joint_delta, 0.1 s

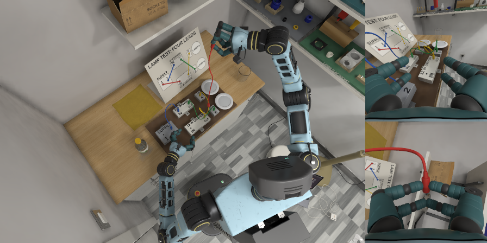R joints 101 24 -41 76 81 -72 -1, 590 -45 656, 63 71 -31, 14 29 95, 7, tips 19 -12 108, 19 11 108, -19 6 107, -19 -6 107. L joints -22 31 -1 133 76 -41 37, 430 113 188, 61 -75 -23, -79 -60 -12, 60, tips 19 38 120, 19 -38 120, -19 -38 120, -19 38 120. Torso joints 824. Base. Camera 133 267 1260, 32 -14 -94, -40 -92 0

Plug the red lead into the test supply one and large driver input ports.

R500501501503501499502493t500504497i500492494m500494496r500505496 L667501442493421409683501t500500501i500500501m500499501r500500500 B500500500
